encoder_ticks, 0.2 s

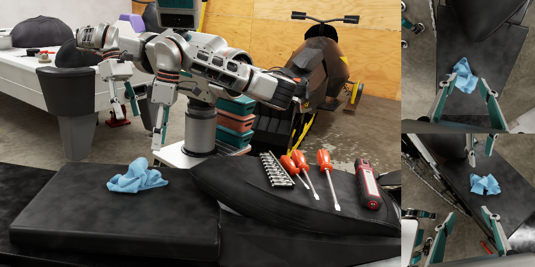R joints 129 -3 -84 75 -98 84 -52, 586 202 945, 3 46 -89, 96 25 16, 71. L joints 124 65 -77 105 137 -126 36, 618 413 920, 18 0 -98, 75 64 14, 60. Torso joints 123. Camera 1188 1149 1340, -66 -65 -39, -72 70 4
3519,2014,1088,2896,931,3009,1454,71,3455,2782,1171,3245,3608,609,2454,60,123

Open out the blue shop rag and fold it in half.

3466,1987,1084,2853,861,2908,1693,61,3454,2782,1171,3245,3608,609,2453,60,123
